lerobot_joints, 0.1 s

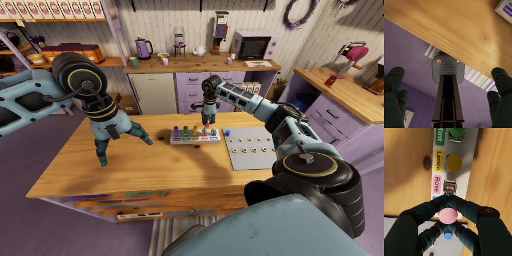R joints 51 60 -48 87 -108 96 -137, 494 -385 144, -1 0 -100, 91 -41 -1, 0, tips 19 -5 131, 19 6 131, -19 5 131, -19 -6 130. L joints 104 18 -86 96 -76 97 -10, 410 8 313, 0 0 -100, 0 -100 0, 112, tips 19 66 131, 19 -66 131, -19 -66 131, -19 66 131. Torso joints 834. Head -33 47. Camera 113 -37 637, 57 -37 -73, -54 -84 0
{"right_j1.pos": 50.9, "right_j2.pos": 60.0, "right_j3.pos": -47.9, "right_j4.pos": 86.6, "right_j5.pos": -108.4, "right_j6.pos": 95.8, "right_j7.pos": -137.1, "right_grip.pos": 0, "right_thumb_x.pos": 18.8, "right_thumb_y.pos": -4.8, "right_thumb_z.pos": 130.8, "right_index_x.pos": 18.6, "right_index_y.pos": 6.1, "right_index_z.pos": 131.3, "right_middle_x.pos": -18.6, "right_middle_y.pos": 5.2, "right_middle_z.pos": 130.7, "right_ring_x.pos": -18.6, "right_ring_y.pos": -6.0, "right_ring_z.pos": 130.3, "left_j1.pos": 103.8, "left_j2.pos": 17.9, "left_j3.pos": -86.1, "left_j4.pos": 96.3, "left_j5.pos": -76.1, "left_j6.pos": 96.8, "left_j7.pos": -10.4, "left_grip.pos": 100, "left_thumb_x.pos": 18.6, "left_thumb_y.pos": 66.1, "left_thumb_z.pos": 131.0, "left_index_x.pos": 18.6, "left_index_y.pos": -66.1, "left_index_z.pos": 131.0, "left_middle_x.pos": -18.6, "left_middle_y.pos": -66.1, "left_middle_z.pos": 131.0, "left_ring_x.pos": -18.6, "left_ring_y.pos": 66.1, "left_ring_z.pos": 131.0, "t1.pos": 834.5, "pan.pos": -32.9, "tilt.pos": 47.1}

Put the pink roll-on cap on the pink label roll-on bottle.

{"right_j1.pos": 51.5, "right_j2.pos": 58.8, "right_j3.pos": -48.4, "right_j4.pos": 85.8, "right_j5.pos": -108.9, "right_j6.pos": 95.3, "right_j7.pos": -140.1, "right_grip.pos": 0, "right_thumb_x.pos": 18.6, "right_thumb_y.pos": 6.4, "right_thumb_z.pos": 125.4, "right_index_x.pos": 18.6, "right_index_y.pos": -11.2, "right_index_z.pos": 122.6, "right_middle_x.pos": -18.6, "right_middle_y.pos": -10.7, "right_middle_z.pos": 122.2, "right_ring_x.pos": -18.6, "right_ring_y.pos": 8.7, "right_ring_z.pos": 123.0, "left_j1.pos": 103.8, "left_j2.pos": 17.8, "left_j3.pos": -86.1, "left_j4.pos": 96.3, "left_j5.pos": -76.1, "left_j6.pos": 96.8, "left_j7.pos": -10.3, "left_grip.pos": 100, "left_thumb_x.pos": 18.6, "left_thumb_y.pos": 66.1, "left_thumb_z.pos": 131.0, "left_index_x.pos": 18.6, "left_index_y.pos": -66.1, "left_index_z.pos": 131.0, "left_middle_x.pos": -18.6, "left_middle_y.pos": -66.1, "left_middle_z.pos": 131.0, "left_ring_x.pos": -18.6, "left_ring_y.pos": 66.1, "left_ring_z.pos": 131.0, "t1.pos": 834.5, "pan.pos": -32.9, "tilt.pos": 47.1}
